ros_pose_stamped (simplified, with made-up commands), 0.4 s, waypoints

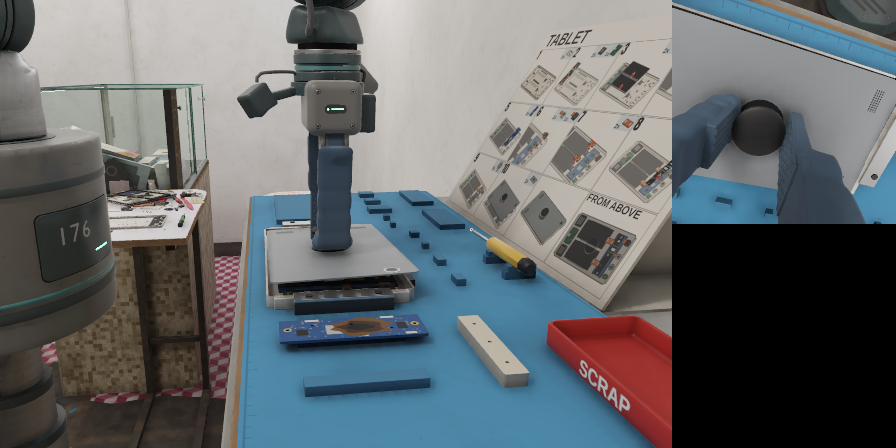R 545 -112 51, -1 1 -100, -35 94 1, 35. Base. Camera 675 -641 203, -21 94 -26, 98 22 0
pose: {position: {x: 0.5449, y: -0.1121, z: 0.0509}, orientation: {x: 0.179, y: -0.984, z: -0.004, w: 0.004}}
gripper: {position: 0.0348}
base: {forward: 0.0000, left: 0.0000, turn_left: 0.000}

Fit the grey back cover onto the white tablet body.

pose: {position: {x: 0.5429, y: -0.1126, z: 0.0449}, orientation: {x: 0.180, y: -0.984, z: 0.001, w: 0.001}}
gripper: {position: 0.0002}
base: {forward: 0.0004, left: 0.0005, turn_left: 0.000}
